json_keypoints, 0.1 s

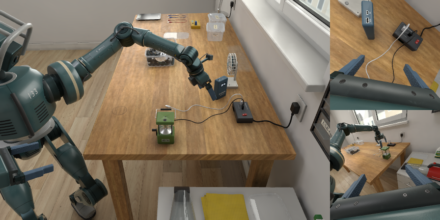R 401 -37 213, 6 96 -27, 100 -6 2, 110. L 425 687 108, 22 37 -90, 93 -37 7, 110. Camera 1038 -123 761, -60 53 -60, 69 73 -3
{"right": {"points": [394.4, -152.6, 245.3, 336.5, -33.7, 211.4, 466.3, -40.9, 213.9]}, "left": {"points": [399.4, 641.8, 216.0, 485.5, 662.7, 112.2, 365.1, 710.7, 103.3]}}

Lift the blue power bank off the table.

{"right": {"points": [394.4, -152.7, 245.0, 336.5, -33.9, 211.0, 466.3, -41.0, 213.5]}, "left": {"points": [393.0, 682.7, 218.9, 472.8, 731.0, 119.2, 345.8, 758.5, 115.7]}}
